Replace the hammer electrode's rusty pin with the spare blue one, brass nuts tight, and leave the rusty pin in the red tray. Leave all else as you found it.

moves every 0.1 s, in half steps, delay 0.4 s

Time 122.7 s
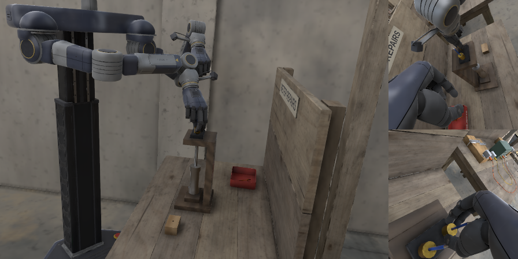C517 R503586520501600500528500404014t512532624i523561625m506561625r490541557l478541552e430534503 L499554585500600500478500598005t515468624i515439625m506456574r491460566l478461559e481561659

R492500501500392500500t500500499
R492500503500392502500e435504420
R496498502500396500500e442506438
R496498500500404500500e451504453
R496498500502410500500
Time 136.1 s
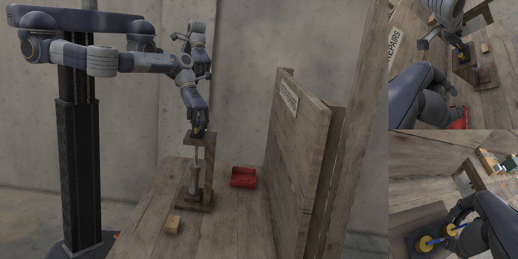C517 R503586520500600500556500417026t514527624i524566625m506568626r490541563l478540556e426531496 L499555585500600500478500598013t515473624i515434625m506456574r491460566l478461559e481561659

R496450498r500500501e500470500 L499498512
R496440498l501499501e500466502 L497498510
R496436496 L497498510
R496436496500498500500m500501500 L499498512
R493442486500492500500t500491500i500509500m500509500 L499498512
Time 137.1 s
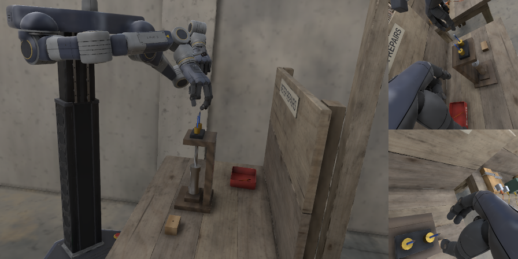C517 R503563518500600500568500426040t515520625i524574625m506575626r490540566l479539560e422520490 L500555591500600500478500598071t515512623i515395624m506456574r491460566l478461559e478562660

R485476429500466500500 L496500506
R487476429500466500500e456502465 L498498506
R488478433500468500500i500503499e460504470 L498498504
R488478441500472500500e467504478
R489484457500480500500
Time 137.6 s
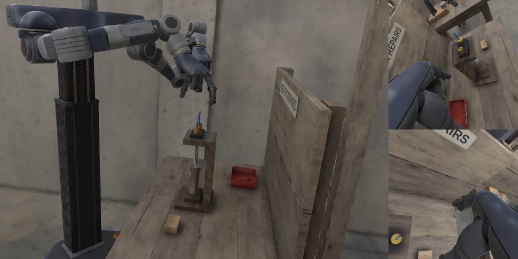C517 R500555501500600500585500448096t515488623i524604625m506605625r490540566l479539560e411518478 L500555593500600500478500598071t515512623i515395624m506456574r491460566l478461559e476563661

R492490472500486500500
R495494486500492498500
R498498494
hold
hold
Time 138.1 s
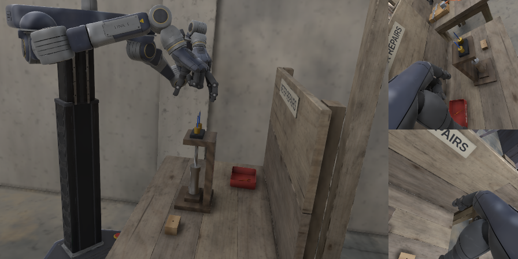C517 R498550485500600500596500471096t515488623i524605625m506606625r490540566l479539560e401519470 L500554593500600500478500598071t515512623i515395624m506456574r491460566l478461559e475563662

hold
hold
hold
hold
hold
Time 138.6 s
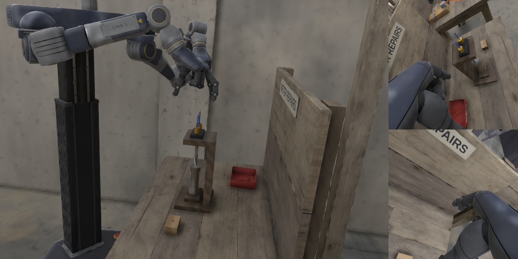C517 R498549484501600500596499473096t515488623i524605625m506606625r490540566l479539560e400520470 L500554594500600500478500598071t515512623i515395624m506456574r491460566l478461559e475563662

hold
hold
hold
hold
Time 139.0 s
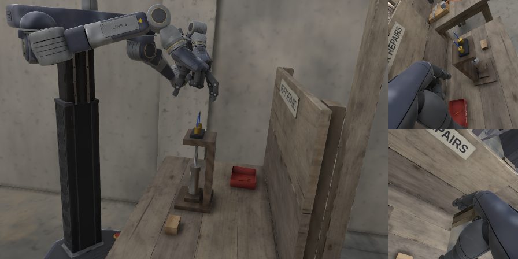C517 R498549484501600500596499473096t515488623i524605625m506606625r490540566l479539560e400520470 L500554594500600500478500598071t515512623i515395624m506456574r491460566l478461559e475563662

hold
hold
hold
hold
hold
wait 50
done
